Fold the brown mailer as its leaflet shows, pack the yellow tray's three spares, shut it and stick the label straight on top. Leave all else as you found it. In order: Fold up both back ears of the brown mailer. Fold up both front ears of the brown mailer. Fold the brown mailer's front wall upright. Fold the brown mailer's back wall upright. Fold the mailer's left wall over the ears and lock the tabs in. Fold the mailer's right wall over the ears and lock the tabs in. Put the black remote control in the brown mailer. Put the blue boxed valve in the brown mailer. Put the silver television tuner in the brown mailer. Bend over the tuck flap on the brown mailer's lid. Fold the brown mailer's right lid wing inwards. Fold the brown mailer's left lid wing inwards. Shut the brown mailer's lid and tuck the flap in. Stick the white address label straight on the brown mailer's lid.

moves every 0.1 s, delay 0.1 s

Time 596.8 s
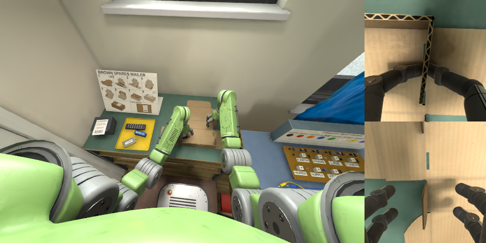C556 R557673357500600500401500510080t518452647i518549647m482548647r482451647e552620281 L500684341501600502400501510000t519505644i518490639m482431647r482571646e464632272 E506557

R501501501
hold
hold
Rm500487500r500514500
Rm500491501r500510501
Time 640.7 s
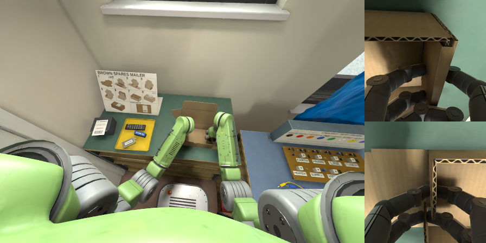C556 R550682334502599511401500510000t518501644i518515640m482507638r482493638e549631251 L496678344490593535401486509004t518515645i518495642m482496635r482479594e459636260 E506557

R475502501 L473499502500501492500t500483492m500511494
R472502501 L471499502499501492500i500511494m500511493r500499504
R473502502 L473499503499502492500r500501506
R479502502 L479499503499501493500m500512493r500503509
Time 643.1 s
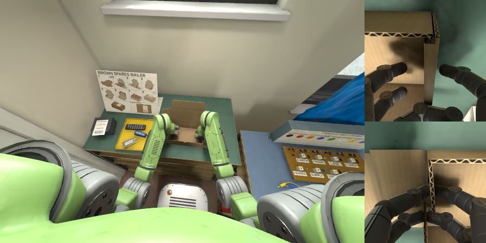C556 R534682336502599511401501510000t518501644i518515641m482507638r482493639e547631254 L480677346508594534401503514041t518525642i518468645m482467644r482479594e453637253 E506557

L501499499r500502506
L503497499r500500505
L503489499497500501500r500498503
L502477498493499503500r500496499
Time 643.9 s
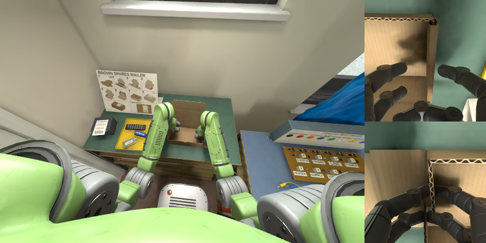C556 R534682336502599511401501510000t518501644i518515641m482507638r482493639e547631254 L481665345502598520401500514039t518523640i518468646m482466645r482478598e457631264 E506557

L500497499498500500500
hold
hold
hold
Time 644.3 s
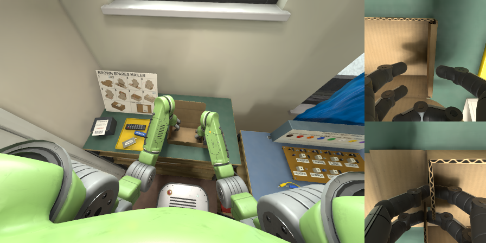C556 R534682336502599511401501510000t518501644i518515641m482507638r482493639e547631254 L482662345502599514401500513037t518520638i518467647m482467647r482478598e458628268 E506557

hold
L501499499
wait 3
Rt500504498i500493498m500495498r500506498 L499499498498499501500t500506494i500506485m500506485r500526525
Rt500499500i500499500m500499500r500501500 L499499496496499501500t500511493i500500485m500500485r500552532
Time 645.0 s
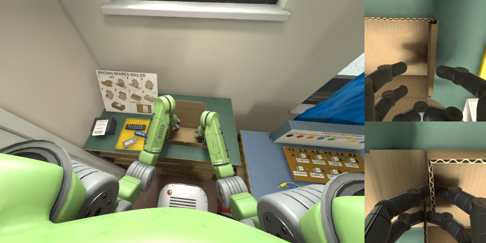C556 R534682336502599511401501510000t518501644i518515641m482507638r482493639e547631254 L482662345502599514401500513037t518520638i518467647m482467647r482478598e458628268 E506557

Ri500501500m500501500r500499500 L500500497495499501500t500514500i500492495m500492495r500556535
R500499499499500501500t500499501i500502500m500501500r500498500 L500500499495500500500t500514510i500484510m500484510r500546527
R500482500494501501500t500499501i500502499m500502499r500498499 L500501500495500500500t500515514i500490511m500490511r500523515
R500463501490502501500t500495502i500502498m500503499r500497499 L500503500496500501500i500492507m500492507r500512507
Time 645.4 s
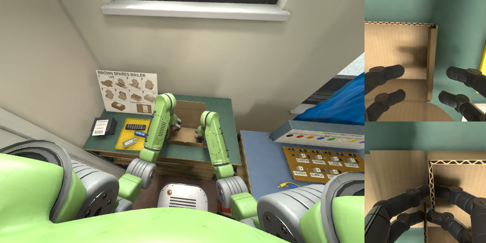C556 R534682336502599511401501510001t518500644i518517641m482508639r482491639e547631255 L481662344501600508401500512051t518533635i518466636m482466636r482526635e459626270 E506557

R500450501492502501500t500472505i500505494m500509496r500491495 L500505500497500501500t500505504r500505503
R501450500t500464504i500507493m500513495r500488494 L500507499498500500500t500502501
R504468499t501466500i500509493m500515494r500485494 L501509498498500500500t500501500i500499501
R510489498500500501500t501479498i500511496m500515497r500485497 L502512498498500500500t500500499
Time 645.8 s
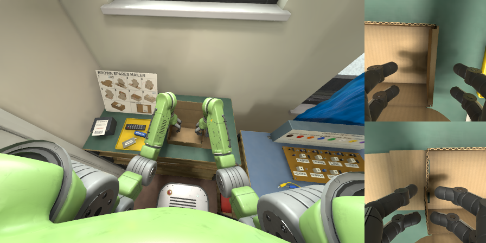C556 R534664336500600500401500512030t518475650i518521635m482516635r482484635e546621262 L481664344500600502401500512075t518546647i518455646m482455646r482545646e459625272 E506557

R523502497500500505500t500490498i500508498m500511498r500490498 L503517499t500499500
R537506497501500510500i500504499m500506499 L505522499
R545510497502500513500t500500498i500501499 L507525499
R547515496502500512500 L509525498
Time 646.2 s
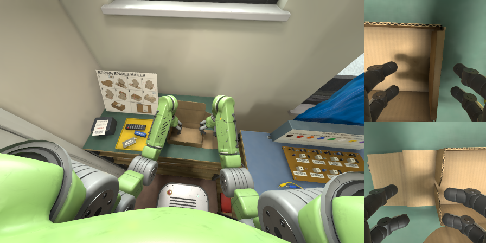C556 R541662336495600500401495512059t518455648i518530632m482529631r482471631e550622261 L483671344500600500401500512075t518545647i518454647m482455646r482546647e460628273 E506557

R542524495501500507500t500503498 L509523498501500502500
R535533495500500503500t500503497 L507521498501500503500
R528535496t500503495e507507498 L503518498
R523531496t500502495 L501514499500500501500
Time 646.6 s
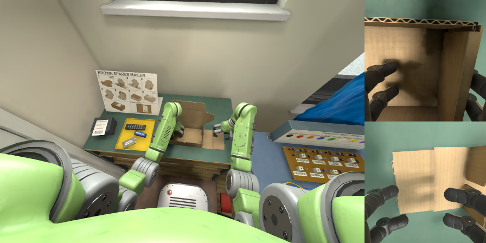C556 R561673334479598502403479512057t518458645i518530631m482531631r482470631e555626259 L486683343497600500401497512075t518545647i518454647m482454646r482546647e461632272 E506557

R512518497t500502495 L499510499
R504506500t500505494 Lm500499501
Rt500506493 Lt500499499
Rt500506493
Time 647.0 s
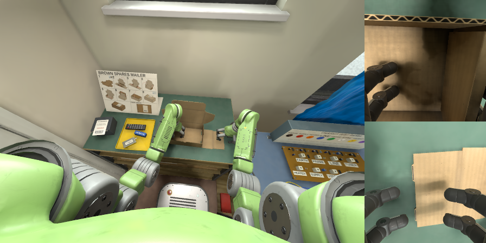C556 R568681334479598502403479512053t518462638i518530631m482531631r482470631e557627260 L487684344498600500401498513075t518546647i518455646m482455646r482546647e461632273 E506557

Rt500504496
Rt500503497 Li500498502
Lm500498502r500499500
R499499500
Rt500501500
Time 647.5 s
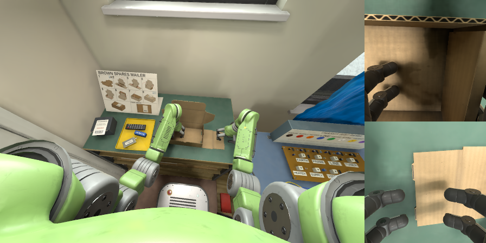C556 R568681334480598502403479512046t518469631i518530631m482531631r482470631e557627260 L487684344499600500401499513075t518546646i518455646m482455646r482546647e461632273 E506557

L498509498m500497501r500498499
Li500497501
Lt500498500m500497501
R499506500 Lt500498501
R497517500
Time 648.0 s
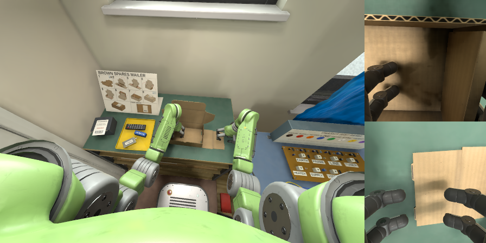C556 R568681334480598502403479512045t518470631i518530631m482531631r482470631e557627260 L487684344499600500401499513075t518546646i518455646m482455647r482546646e461632273 E506557

R495520500500501500500 Lm500497501
R493514500 Li500497501
R492507501
R492503501 Li500497502r500499501
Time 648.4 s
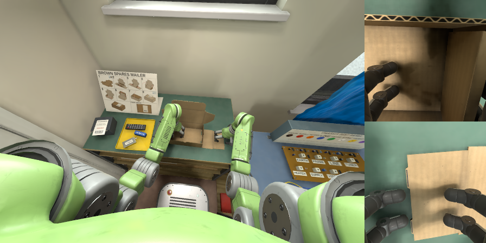C556 R566688334480598503403480513045t518470630i518530631m482531631r482470630e556630259 L487684344499600501401499513074t518545647i518455646m482455647r482545646e461632273 E506557

R492500500500500501500 Lm500496501
R495495500 Li500496502
R496490500
R496485501i500497499m500497499r500503499 Li500496501
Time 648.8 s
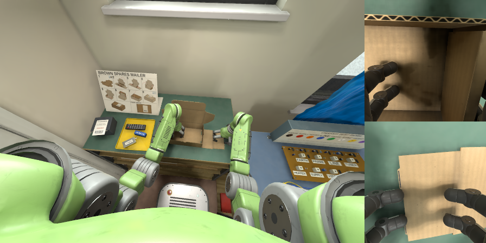C556 R563686334480598503403479513047t518467631i518530631m482531631r482468631e555630258 L487684344499600500401499513074t518546647i518455647m482455647r482546647e461632273 E506557

R492481502t500505499i500493498m500493498r500506498
R487477502t500506498i500492497m500492497r500508497
R481477503t500506499i500496499m500496499r500508498 Li500495501r500498500
R475479504t500504499r500506499 Lt500498499m500495501
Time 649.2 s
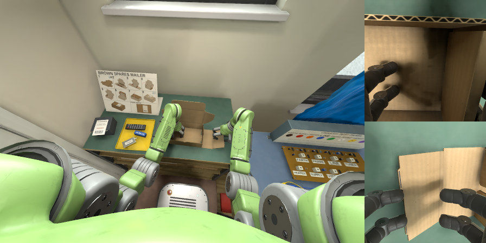C556 R560677334480598503403480513040t518468631i518524628m482524628r482469630e555628259 L487684344499600500401499513074t518546647i518455647m482455647r482546647e460632273 E506557

R469484504t500502500i500502501m500502501r500503500
R466491505t500503500i500503501m500503501
R469498504t500501501i500504501m500504501 Li500495501
R476504503r500500501 Lm500495500
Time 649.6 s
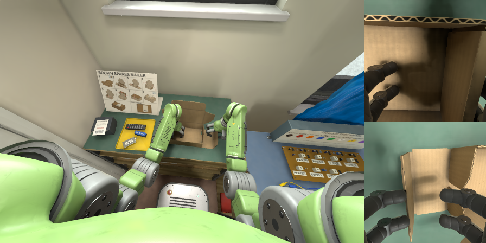C556 R548670336480598503403480513038t518471629i518526629m482526629r482472629e553626260 L487684345499600501401499513074t518545646i518455647m482455647r482545647e461632273 E506557

R487512502t500499501i500503501m500503501r500498501 Lt500499500r500499500
R500520500 Lr500501500
R509527499
R514533499t500494504 Lt500501500
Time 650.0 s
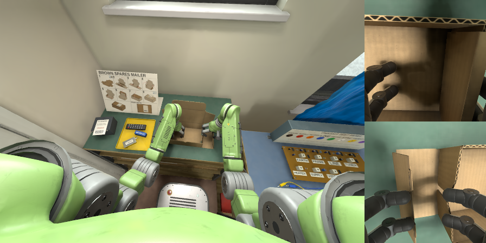C556 R545675337480598503403480513040t518473629i518529630m482529630r482477626e552627260 L487684345499600501401499512075t518544646i518453647m482453647r482545647e462632274 E506557

R511526501i500502500m500502500r500494503
R506525499t500499501 Li500496501
R502512499501500504500 Lt500500501
R500496499502500510500
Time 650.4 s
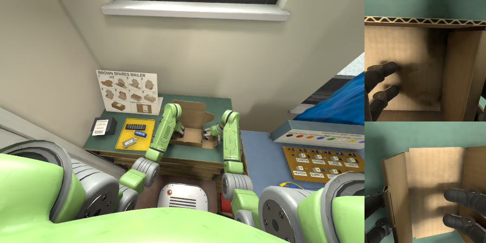C556 R548686336478598503403478513045t518469631i518530630m482530630r482468631e552631258 L487684344499600500401499513075t518546646i518455647m482455647r482546647e461632273 E506557

R498485500502500514500r500501500
R496480501502500516500
R491475502503500513500r500502499
R482469502504500508500t500502499
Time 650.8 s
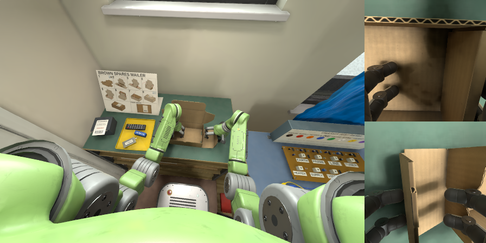C556 R546679336459591506410458512047t518468631i518531630m482531630r482468631e554630258 L487684344499600500401499513075t518546647i518455646m482455646r482546647e461632273 E506557

R474471503504500504500
R470481504503500502500t500504499r500503499
R471492504 Lt500499499
R473500504 Li500494501
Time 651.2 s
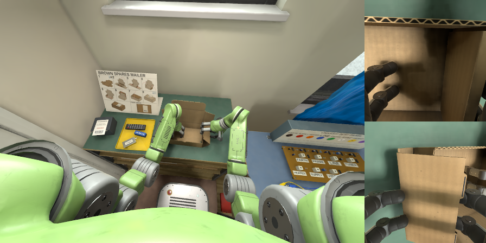C556 R536668338454588511412453510044t518470629i518531630m482531630r482471629e553630257 L487684345499600500401499513075t518546647i518455646m482455647r482546647e461632273 E506557

R479504503m500499500
R489506501t500497504r500497503
Rt500496505r500497502
Rt500496504i500499500
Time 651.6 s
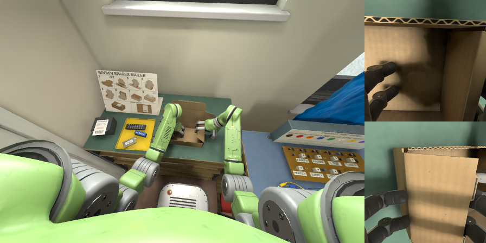C556 R530667338454588511412453510042t518473628i518531630m482531630r482473629e552630257 L487684344499600500401499513075t518545646i518454646m482454646r482546647e461632273 E506557

Rt500495504r500495502
Rt500494505r500498501
R506507499498500501500t500488509i500504506m500506506r500494505
R518509498495500502500t500480515i500507512m500511512r500492511
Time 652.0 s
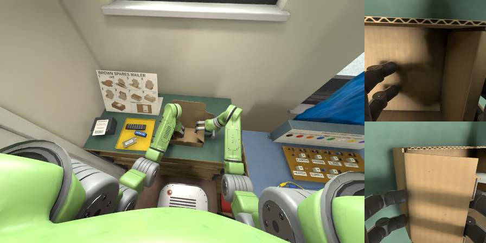C556 R530667338454588510412453510042t518473629i518532631m482531631r482469631e552630258 L487684344499600500401499513075t518545646i518454646m482454646r482546647e461632273 E506557

R530506497493500504500t500474519i500512515m500511514r500490514 Li500495501
R537500496494500505500i500508510
R537490496495500506500m500503505r500496505
R536470498496500507500t500499501
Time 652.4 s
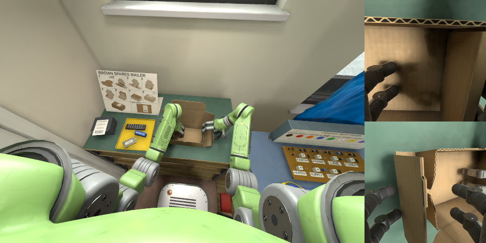C556 R543666336449586502415449514078t518450647i518544646m482543645r482457645e555627262 L487684344499600500401499512075t518546646i518455646m482455646r482546647e461632273 E506557

R538469497496500506500t500506499 Lt500500501
R544482495t500507498e517471509 Le501502499
R541500495e515477505 Le501503499
R532516496e511492503
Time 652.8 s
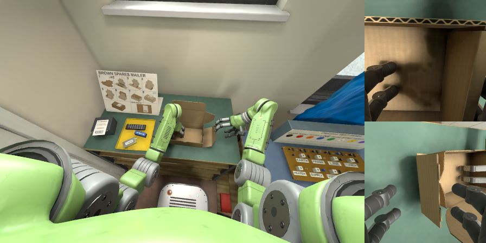C556 R558656335443582499419444516074t518454647i518544646m482544647r482456646e563617266 L487685344499600500401499513075t518546647i518454646m482454646r482546647e461633273 E506557

R518528498e506508501
R504537500e501519499 Le501497497
R497532501e498517498
R497515501e498507498
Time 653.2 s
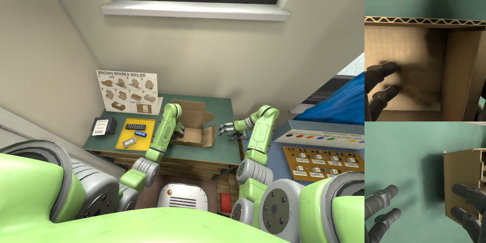C556 R567669333443582498419444516072t518456646i518544647m482544647r482456646e566619267 L487685344499600500401499513075t518546647i518454646m482454646r482546647e461633273 E506557

hold
R500500500 Lm500495501
Li500495502
hold
hold
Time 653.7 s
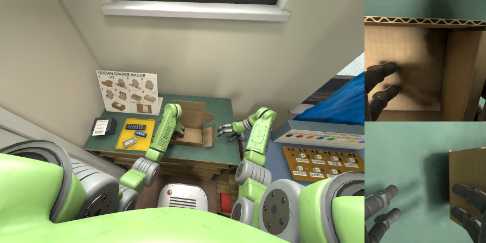C556 R566671334443582499419444516072t518456646i518544647m482544647r482456646e565621267 L487684344499600500401499513075t518546647i518455647m482455647r482546647e461632273 E506557

R500501500
hold
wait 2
Rt500517500i500494500m500493500r500511500 Li500494501
Rr500509501
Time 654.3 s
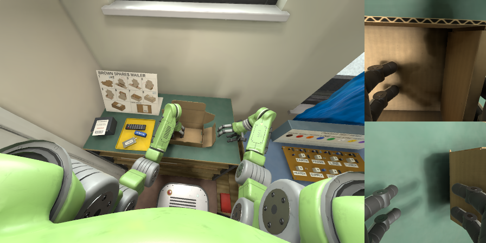C556 R566672334443582499419444516072t518456646i518544647m482544647r482456646e565621267 L487684344499600500401499513075t518546647i518455647m482455647r482546647e461632273 E506557

Rt500516500r500513499
Rr500513498
Rr500513498
Rr500513497
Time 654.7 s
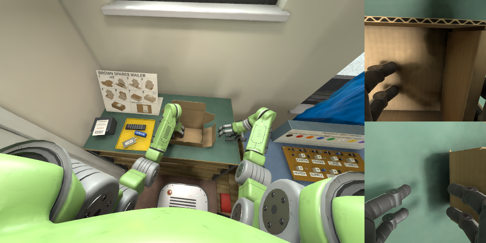C556 R566672334443582499419444516049t518474647i518538647m482538647r482468646e565621267 L487684344499600500401499513075t518546647i518455647m482455647r482546647e461632273 E506557

Rr500513496
Rr500512496 Li500494500
Rr500512495
Rr500512495 Lm500495500
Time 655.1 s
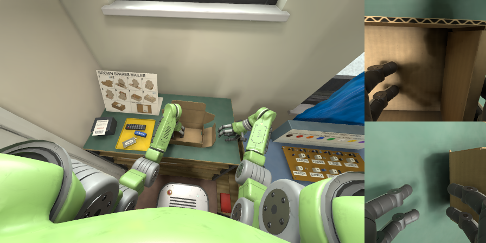C556 R566672334443582499419444516047t518476647i518538647m482538647r482485642e565621267 L487684344499600500401499513075t518546647i518455647m482455647r482546647e461632273 E506557

Rr500511494
Rr500511494
R497500501r500511493
R485499505500501500500r500510493
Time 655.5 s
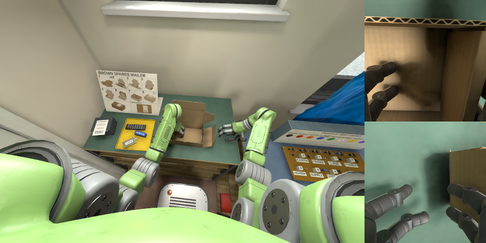C556 R566672334443582499419444516047t518476647i518538647m482538647r482497636e565621267 L487685344499600500401499513075t518546647i518454646m482454646r482546647e461632273 E506557

R471498508r500510492
R460499508500500499500r500509492 Lm500495501
R456500507r500509492
R456499507500500499500m500501500r500508491 Li500494502
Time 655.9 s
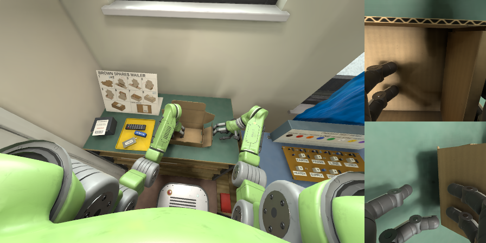C556 R555671336444583499418445517046t518476647i518538647m482537647r482511626e561623266 L487685344499600500401499513075t518546647i518454646m482454646r482546647e461632273 E506557

R458501505m500502501r500508491
R464502504499500499500m500499501r500506492
R472502504499500499500m500499501r500504493
R483500503m500497501r500502494
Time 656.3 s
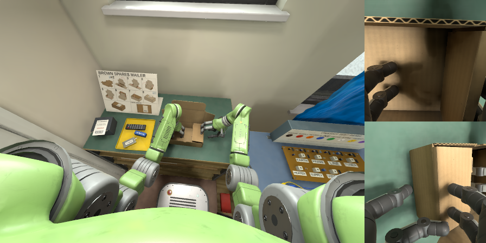C556 R537670339445584499417446517046t518476647i518538647m482539647r482521616e556626265 L487684344499600500401499513075t518546647i518455647m482454647r482546647e461632273 E506557

R492501501m500496500r500501495
R497501500500500499500m500495500r500501495
R499501501500500498500m500496499r500500495 Li500495501
R499502500504499493500t500501499m500498499r500500496
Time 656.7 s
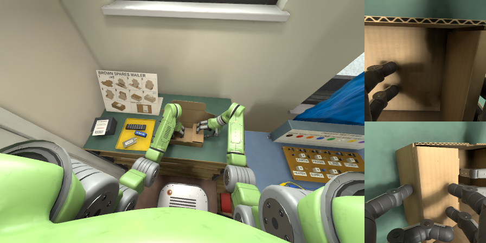C556 R532670339446584499417447517046t518476647i518538647m482536647r482523609e554626265 L487684344499600500401499513075t518546647i518454647m482454647r482546647e461632273 E506557

R498503498508499488500t500503498m500501499r500500496
R497504497509500485500t500502498m500503499r500500496
R496504498510500484500t500501498m500505500r500500496
R497504498510501484500m500506500r500499496
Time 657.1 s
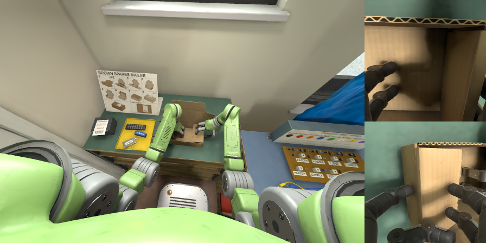C556 R532672339460591507409460512045t518477645i518538647m482537646r482523603e551628259 L487684344499600500401499513075t518546647i518454647m482454647r482546647e461632273 E506557

R497506498509502484500t500500498m500502501r500499496
R497507498510503484500t500502498i500499501m500499501r500499497
R498506499510503484500t500504498i500498501m500497501r500500498 Lm500496501
R499507499510503485500t500504498
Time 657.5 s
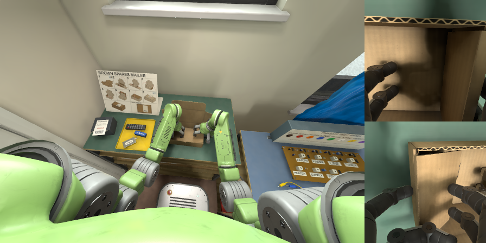C556 R531674339484596522402481510045t518478643i518538647m482540647r482522598e549630250 L487684344499600500401499513075t518546647i518454647m482454647r482546647e461632273 E506557

R499508499509503487500t500503498i500497500
R500509499506502492500
R501509500i500498499 Lm500496500
R501507500i500500498
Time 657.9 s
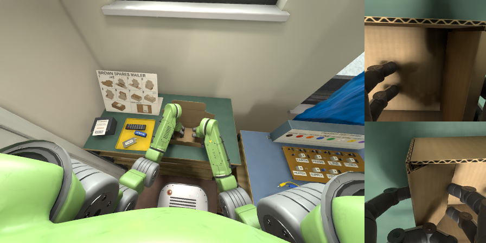C556 R531676339503594534401498513041t518480641i518537647m482538647r482522597e548632244 L487684345499600501401499513075t518546647i518454647m482454647r482546647e461632273 E506557

Rr500499502 Li500495500
hold
hold
Li500495501
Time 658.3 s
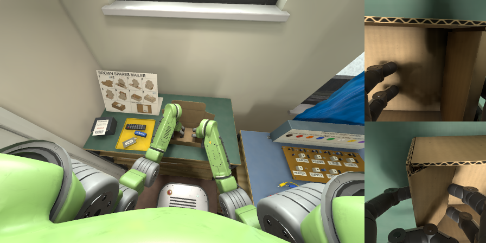C556 R532676339503594535401499513041t518481641i518538645m482538647r482522596e549632244 L487685345499600500401499512075t518546647i518454646m482454646r482546647e461632273 E506557

Ri500494502m500490500r500499503
Rm500487499r500499505
Ri500495502m500487498r500498506
Ri500497501m500487497r500498507 Lm500497501
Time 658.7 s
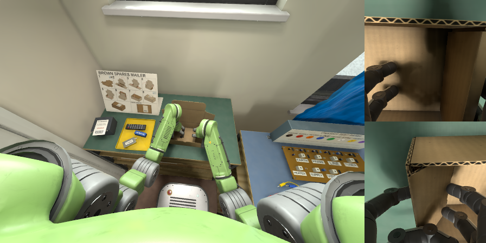C556 R532676339503594535401499513039t518481641i518536647m482531647r482522596e549632244 L487685345499600501401499513076t518546647i518454646m482454646r482546647e461632273 E506557

Ri500499500m500487496r500497507
Rm500487496
Ri500498500m500488495
Rm500488495r500497503
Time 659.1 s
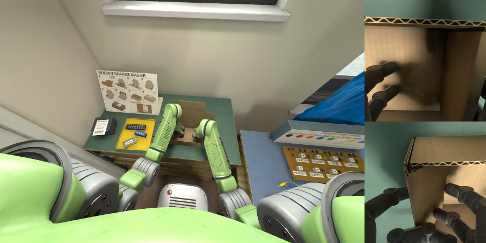C556 R532676339503593535401499513038t518480641i518534647m482517643r482522599e549632244 L487685345499600501401499512076t518546647i518454646m482454646r482546647e461632273 E506557

Rm500488495r500498502 Li500496502
hold
R501507500
Lm500498501
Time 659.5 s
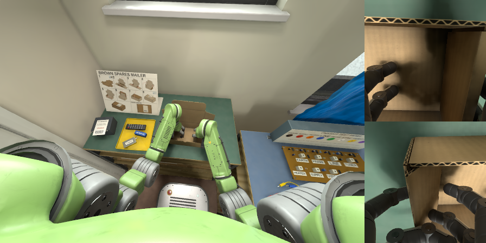C556 R531676339503593535401499513037t518480641i518533648m482511641r482521598e549632244 L487684345499600501401499512076t518546647i518454647m482454647r482546647e461632273 E506557

hold
Li500496501
R501509500498501499500 Li500499501m500499500r500499500
R501512500498503496500 Lt500496500i500506500m500506500r500493500
R500516501497504493500 Lt500494499i500509499m500509499r500490499
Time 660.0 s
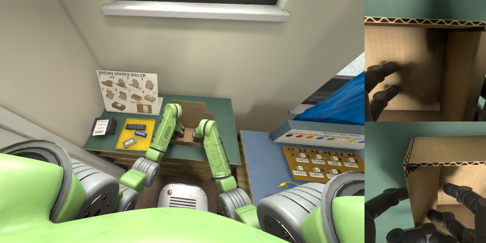C556 R531676339505593535401500513037t518480641i518532648m482510641r482521597e549632244 L487684345499600501401499512075t518546647i518454647m482454647r482546647e461632274 E506557

R500519501497504491500r500501500
R500522501496503491500r500502502 Lt500496499i500507500m500507500r500494499
R500523500496503494500m500494497r500502502 Lt500497500i500505501m500503501r500496500
R501522499496502497500m500494497 Lt500498500i500503501m500501501r500497500
